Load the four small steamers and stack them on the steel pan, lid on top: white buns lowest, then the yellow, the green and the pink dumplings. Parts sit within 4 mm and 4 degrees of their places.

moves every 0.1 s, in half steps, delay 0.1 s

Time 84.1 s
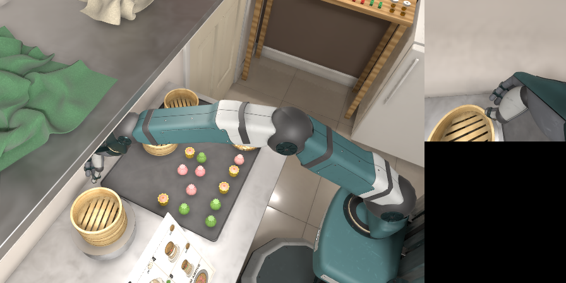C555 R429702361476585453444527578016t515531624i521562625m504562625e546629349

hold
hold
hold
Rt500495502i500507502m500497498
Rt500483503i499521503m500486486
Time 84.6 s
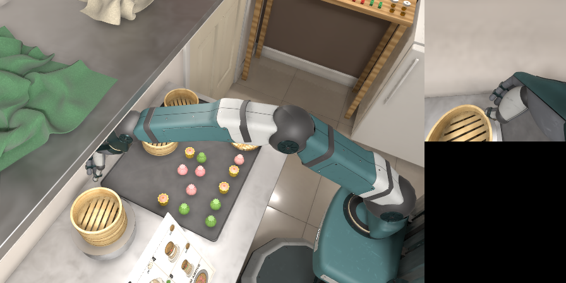C555 R429702362476585453444527578017t515531624i521562625m504562625e546629349

Rt500469502i496532501m501482469
Rt500466499i495535497m502485458
Rt500471496i495524495m501495468
Rm501498482
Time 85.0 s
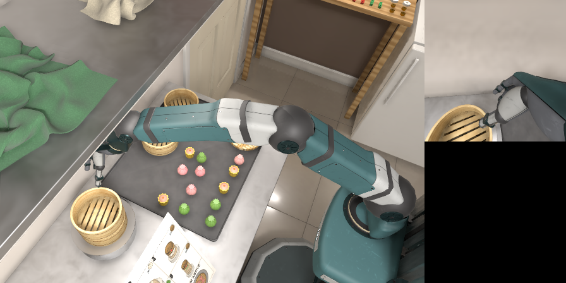C555 R429702362476585453444527578056t515500626i517598626m506543588e546629349

Ri499504499
Rm500500495
R503502501t500505501i500494500
R514508503t500512501i500485501
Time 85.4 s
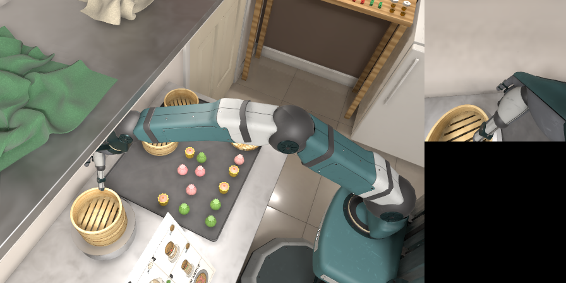C555 R429702362476585453444527578071t515488623i515605624m506543576e546629349

R529516504502498499500t500516501i500484501
R549526508505494497500t500513500i500487500
R564534509507490493500t500512500i500487500
R578544512510484490500t500513500i500488500
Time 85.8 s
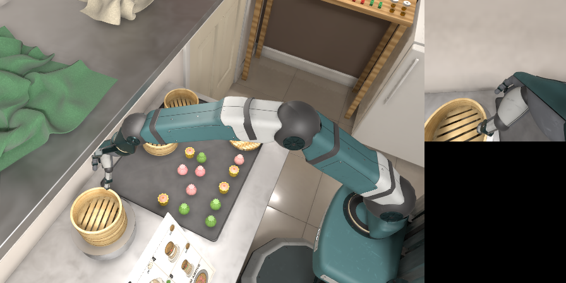C555 R437706363478586455442526577046t515504624i515586625m506544575e550623350

R587550513512480489500t500512500i500495500
R591552512514478488500t500501500
R591554512514478488500t500503500i500495500m500500499
R588558512514478488500t500502500i500497500
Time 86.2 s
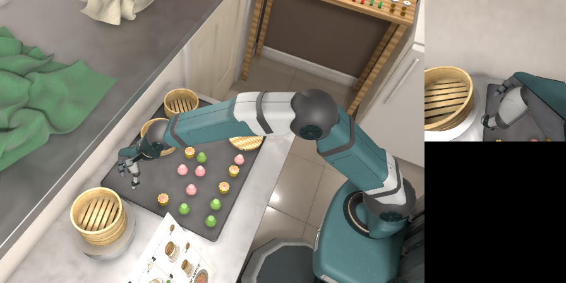C555 R456717365491591461433524571032t515514624i515578625m506544575e556616351

R583562511511478488500
R570564510509482489500i500498500
R555562509507486493500t501507499i501492499m500500499
R533554506504492495500t500501500i500501500m500500501
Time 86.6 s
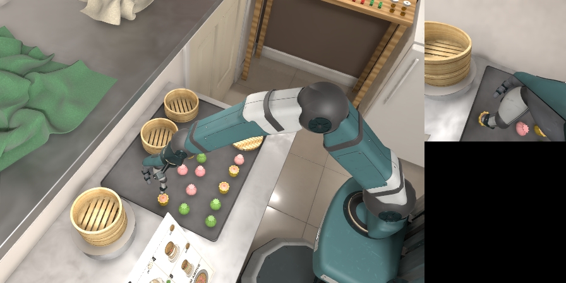C555 R472730368502594467426524563027t515517624i515575625m506544574e557615353

R517542503
R506524501
Rt500499500
hold
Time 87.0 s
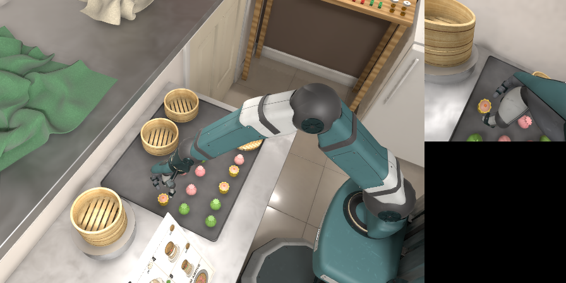C555 R475737368505595468425524561027t515518624i515576625m506543574e556617353

R500500500
R499504498
R495524493500498500500
R490544490500496500500
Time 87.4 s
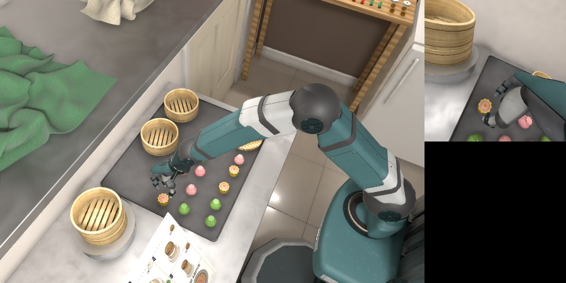C555 R475738368505595468425524561027t515518624i515576625m506543575e554619353

R492550491
R496540498
R502520499
R501506502
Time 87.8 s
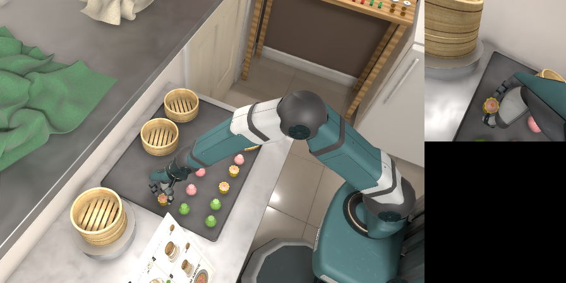C555 R474747367506595469424524560027t515518624i515576625m506544575e550624354

R500500500
hold
Rt500505500i500495500
hold
hold
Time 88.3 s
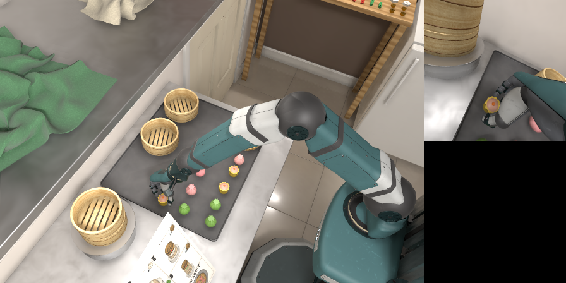C555 R474747366505595469424524560024t515520624i515574625m506543575e550624354

Rt500504500i500495500
Rt500503500i500495500
Rt500500501
Rt500502499i500497499m500500499
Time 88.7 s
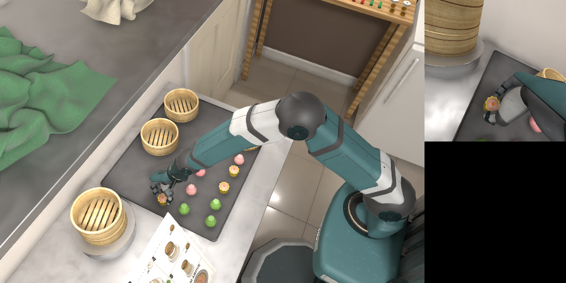C555 R474747366505595469424524560019t515523625i515570626m506543575e550624354

Rt500507498i500494498m500500497
R500498500t501511497i501492498
R500488500m500500497
R500472500i501491498m500500497
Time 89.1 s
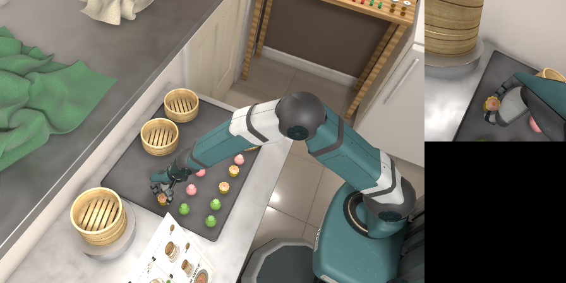C555 R474746366505595469424524560017t515525624i516569625m506544572e551623354

R497450499500498500500i501490498m500500497
R492434496m500500497
R481418486500496500500m500500497
R468408478500494500500
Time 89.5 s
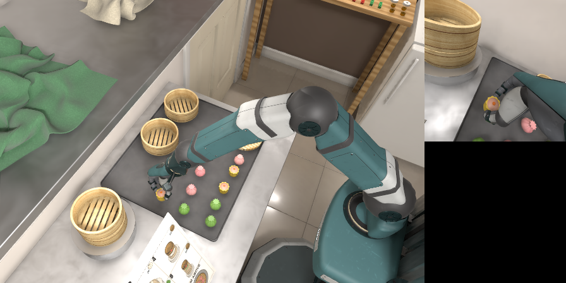C555 R472734365506595469423524559017t515525624i515569625m506544568e556617352

R456404472500494500500m500500497
R450408466499492498500
R445412463499492498500m500500497
R441414460500490500500
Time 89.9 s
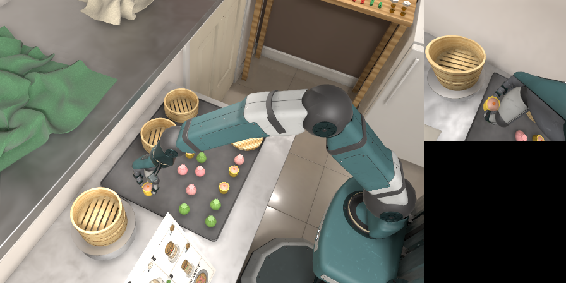C555 R462714359508595469420524555017t515525624i515569625m506544565e558613348

R437418458500490500500
R435424455500490500500m500501499
R428434452500492500500
R426450449500492500500
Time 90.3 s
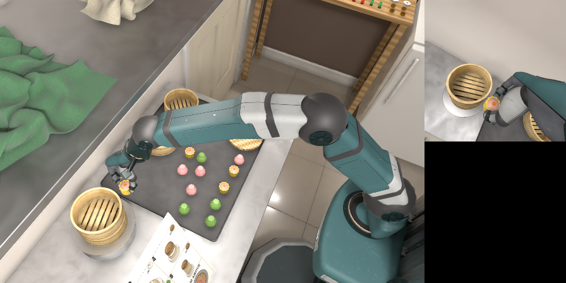C555 R449698350510595470416524549017t515525624i515569625m506544563e554617344

R440496459500492500500
R458540471
R480556485499498503500
R493546493
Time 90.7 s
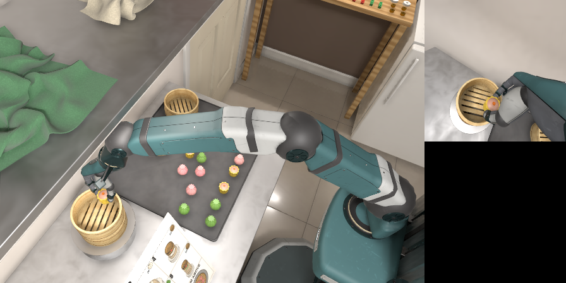C555 R439702344512595470414525545017t515525624i515569625m506545563e546627342

R501524497
R500508500
hold
R500500500
R500504500
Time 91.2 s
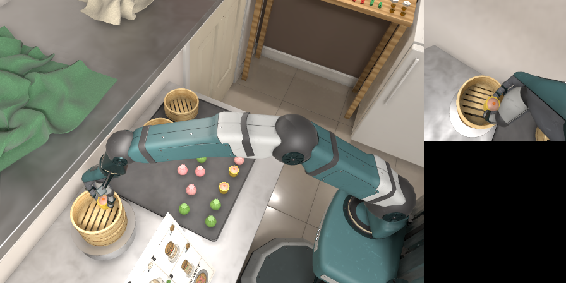C555 R439706344511595470414524545017t515525624i515569625m506545563e545628342

R502524499
R502546499
R502554499
R500546500
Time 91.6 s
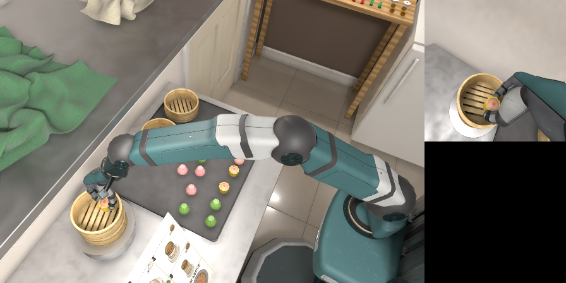C555 R439712343511595470414524545017t515525624i515569625m506545563e544630342

R500532500500500500500
R501522502
R501512502
hold
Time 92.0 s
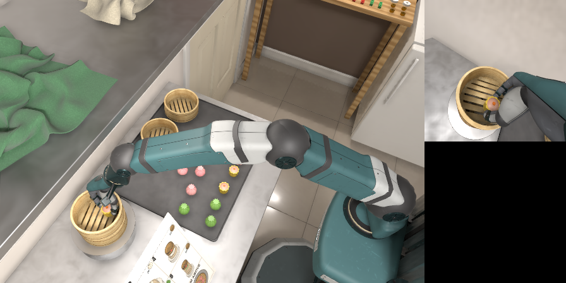C555 R439718343511595470414524545017t515525624i515569625m506545563e543632342

hold
Rt500507499i501493498
Rt500502500i500498500
Rt500499500i500501500
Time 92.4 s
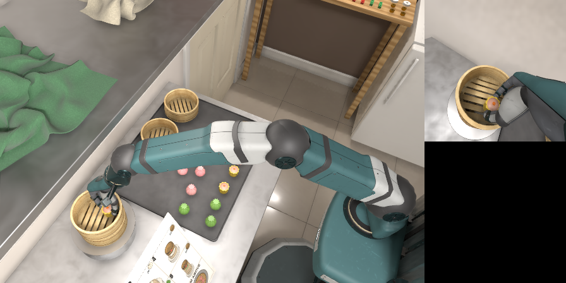C555 R439719343511595470414524545018t515524624i516569625m506545563e543632342

Rt500497500i500503500
Ri500503500
hold
Ri500502500m500500501
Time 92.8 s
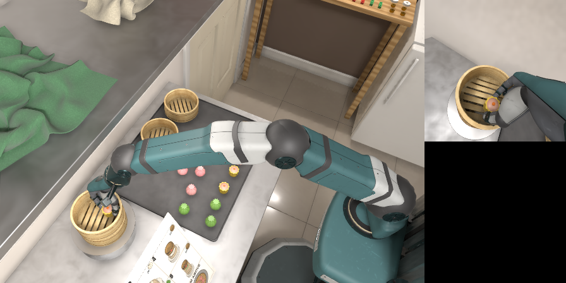C555 R439719343511595470414524545022t515521624i515573625m506545563e543632342

hold
R500498500
R500486500
R500472500
R503450501500498500500m500499503
R509436503503496501500t500499500m500499506
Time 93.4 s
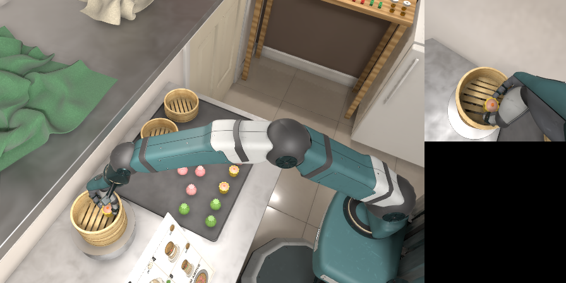C555 R439715343511595470414524545023t515521624i515573625m506545564e544630342

R533432513507490503500m500499507
R559440522509484503500t500498500i500501500m500500506
R582466531513480505500m500500505
R594496537518476505500
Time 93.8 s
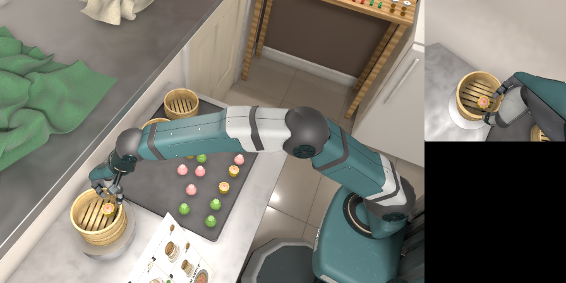C555 R448702347511597476410520539024t515520624i515574625m506543572e555616343

R598518537519474504500
R598526537519474504500
R597532538521476505500
R595536536521476505500
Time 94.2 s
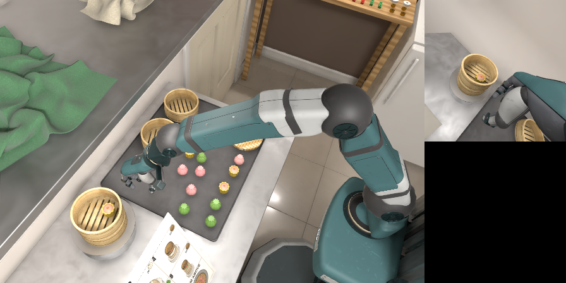C555 R468706355509599492404511524025t515519624i515575625m506543574e568605344

R594542537521476502500
R593542536523478501500
R593544536523478501500
R593544536524478503500
